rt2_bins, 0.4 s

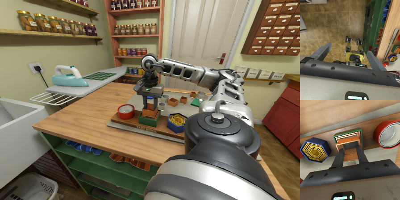R 292 -427 113, 0 -2 -100, 98 21 0, 37. L 366 169 456, 0 0 -100, 0 -100 0, 110. Base. Head -59 30. Camera 86 -78 385, 44 -75 -49, -86 -51 0

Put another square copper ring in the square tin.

0 128 127 99 128 128 128 166 128 128 128 128 128 128 0 128 128 128 128 128
